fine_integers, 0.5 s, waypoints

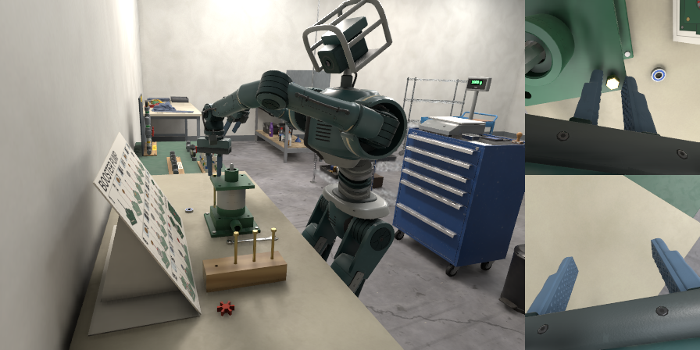R 316 -516 254, 35 -35 -87, -71 -71 0, 79. L 455 -99 182, -1 0 -100, 91 -42 -1, 22. Base. Camera 638 1021 523, -29 -91 -29, -95 29 4
31641,-51563,25432,26391,-10892,7072,7926,45487,-9934,18178,-26443,-16813,77,2157,0,0,0

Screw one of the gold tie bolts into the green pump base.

31662,-51549,25414,26380,-10890,7098,7926,45487,-9934,18078,-26447,-16806,81,0,0,-1,-1
